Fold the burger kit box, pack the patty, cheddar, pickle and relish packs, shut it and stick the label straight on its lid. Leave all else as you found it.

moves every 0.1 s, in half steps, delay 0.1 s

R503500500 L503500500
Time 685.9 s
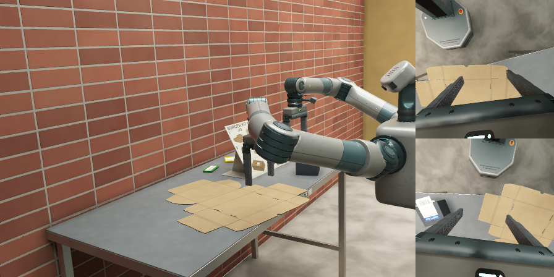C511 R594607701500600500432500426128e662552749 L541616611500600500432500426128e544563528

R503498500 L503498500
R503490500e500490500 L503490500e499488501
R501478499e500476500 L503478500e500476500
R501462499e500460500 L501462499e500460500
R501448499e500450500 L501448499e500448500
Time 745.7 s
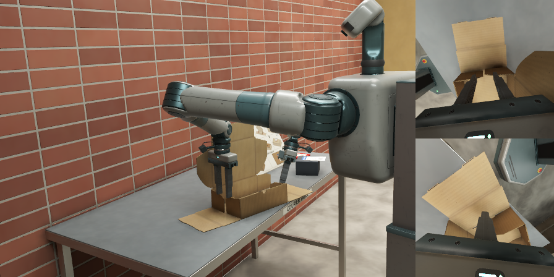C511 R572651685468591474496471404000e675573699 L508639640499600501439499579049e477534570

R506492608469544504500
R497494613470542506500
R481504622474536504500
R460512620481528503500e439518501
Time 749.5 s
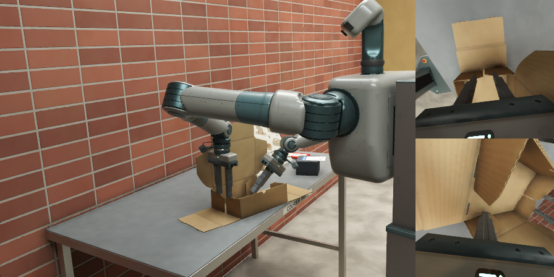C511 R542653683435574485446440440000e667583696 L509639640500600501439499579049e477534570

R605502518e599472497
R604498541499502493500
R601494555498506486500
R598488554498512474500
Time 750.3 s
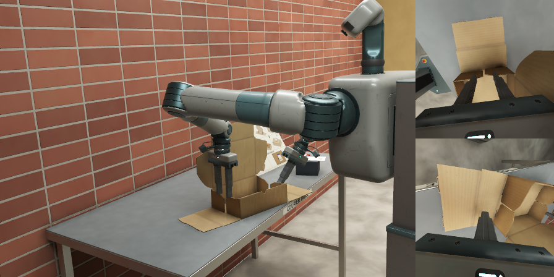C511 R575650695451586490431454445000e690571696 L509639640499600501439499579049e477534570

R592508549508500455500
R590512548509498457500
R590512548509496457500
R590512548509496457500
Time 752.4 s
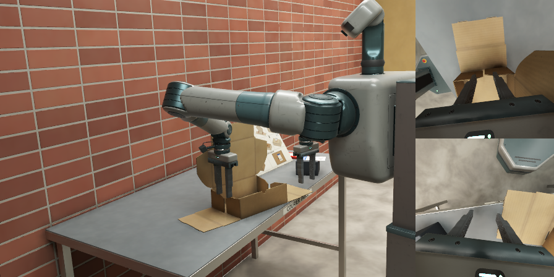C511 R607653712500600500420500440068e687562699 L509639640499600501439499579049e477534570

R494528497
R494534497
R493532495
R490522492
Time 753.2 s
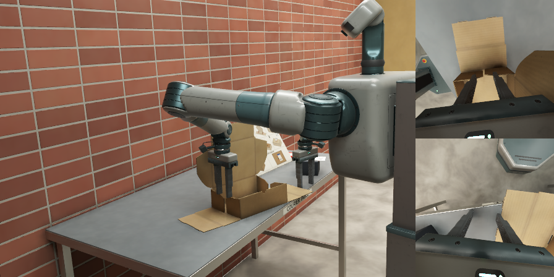C511 R605658710500600500420500440068e685565699 L509639640499600501439499579049e477534570

R492484494
R492474494
R490466492
R488460492
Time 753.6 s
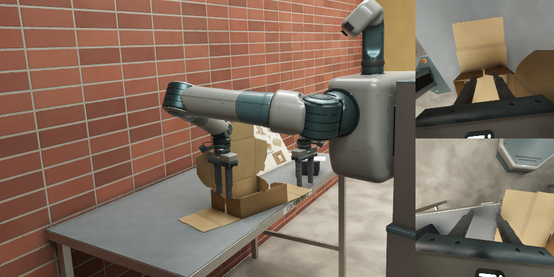C511 R605656710501600501420501440067e685564699 L509639640499600501439499579049e477534570

R485454489
R481448488
R475448482497500503500
R469452477494500508500e493478504
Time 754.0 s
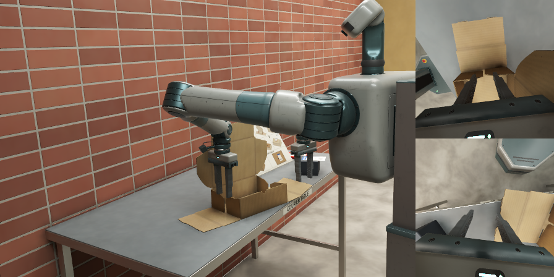C511 R604649709501600501420501440067e685562700 L509639640499600501439499579049e477534570

R462466473488500516500
R456488469479500527500
R455510468473500535500
R454524467470500541500
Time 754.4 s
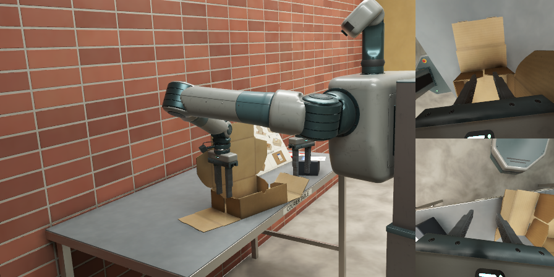C511 R599642705492600494420490440067e687560699 L509639640499600501439499579049e477534570

R448528463468500542500
R443520460468500545500
R436510453468500545500
R430498450469500544500
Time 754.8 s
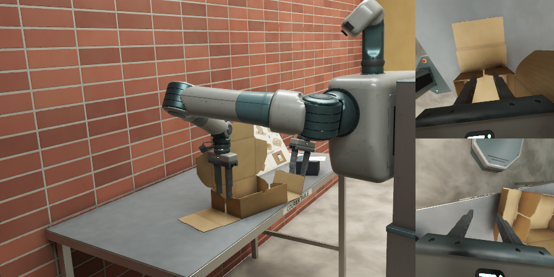C511 R592645700474594480425467443068e691564698 L509639640499600501439499579049e477534570

R423490445470500541500
R418480439470500538500e490534495
R414476438476500533500
R414472438480500526500
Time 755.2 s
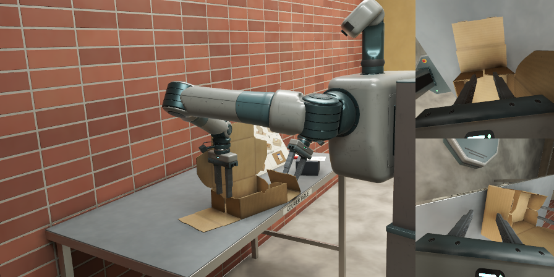C511 R581644692454582465435442451068e692570696 L509639640499600501439499579049e477534570

R415476439486500518500
R418482439491500511500
R421490442495500507500
R424498442
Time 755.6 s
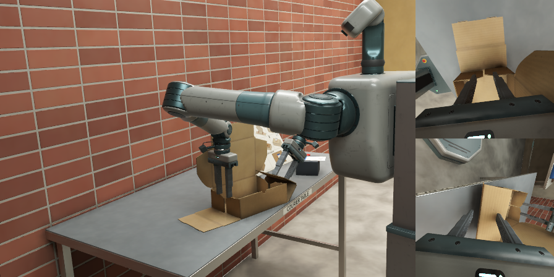C511 R567639682444572458442431457068e685575697 L509639640499600501439499579049e477534570

R436504453505500493500
R455508465514500479500e425472519
R471510480524500467500
R484512488529500460500
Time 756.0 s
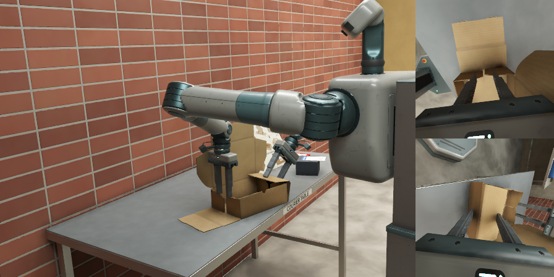C511 R559639676446574460441433456069e678575698 L509639640499600501439499579049e477534570

R488512492532500458500
R490512495533500459500
R493514498536502462500
R494518500540502467500
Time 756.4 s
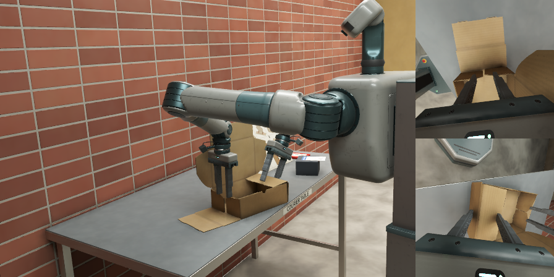C511 R557641674463589472429454447069e664567701 L509639640499600501439499579049e477534570

R497522500545504473500
R500524503548506476500
R504526504549506483500e424478493
R505526509551506491500
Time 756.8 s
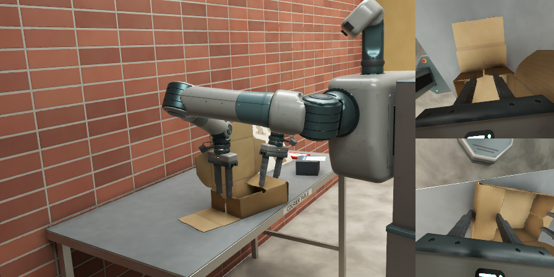C511 R556643673480598497422482440068e648561701 L509639640500600501439499579049e477534570

R511524512552506501500
R513522515552504513500
R516522515550502520500
R516522515548502524500
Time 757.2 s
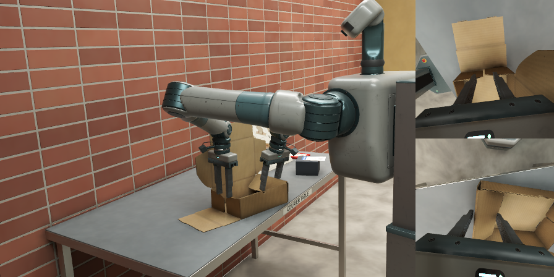C511 R558646675479595524420497440069e643562700 L509639640500600502439499579050e477534570

R516524515545502526500
R516528515545502529500e510558491
R516526512537500526500
hold
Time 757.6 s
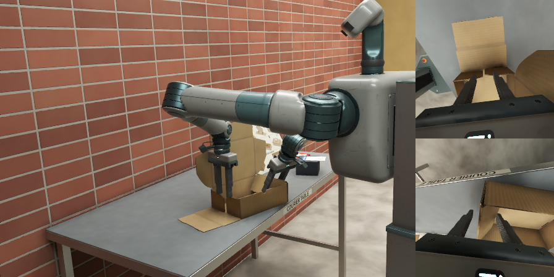C511 R560649677468584543420500440069e644568699 L509639640500600502439499579050e477534570

R507512505512500508500
hold
hold
hold
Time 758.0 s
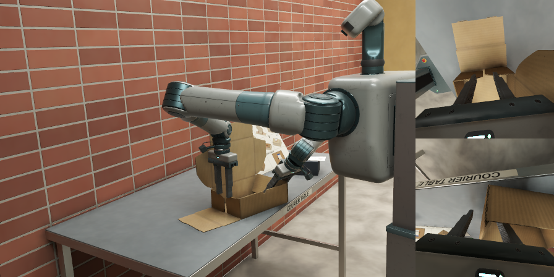C511 R561651677461577551420500440069e645573698 L509639640500600502439499579050e477534570

hold
L499504501500500500500
hold
hold
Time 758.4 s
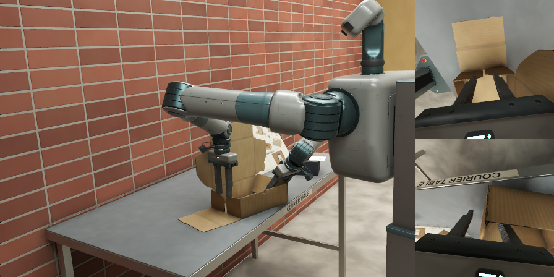C511 R561651677462577551420500440069e645573698 L509639640500600501439499579050e477534570

hold
hold
hold
L501502499
hold
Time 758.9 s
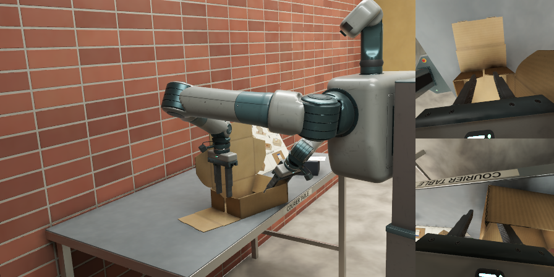C511 R561651678462577552420500440069e645573698 L508638640500600502439498579051e477534570

hold
hold
L501500499
hold
hold
